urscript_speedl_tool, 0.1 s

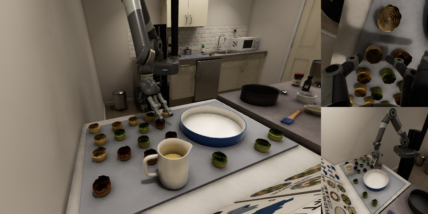R -68 369 721, 2 100 -2, 69 -3 -73, 58, tips 0 -42 176, 30 123 159, 0 39 178, -30 123 159. Base. Camera 435, -2 43 90, 100 4 0

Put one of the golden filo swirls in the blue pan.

speedl(in_tool([-0.001, -0.005, 0.036, 0.00, 0.00, 0.00]), a=5)
rq_move(162)
set_thumb([0.000, 0.026, -0.001])
set_index([0.000, 0.000, 0.000])
set_middle([0.000, -0.014, -0.005])
set_ring([0.000, 0.000, 0.000])
set_base([0.000, 0.000, 0.00])
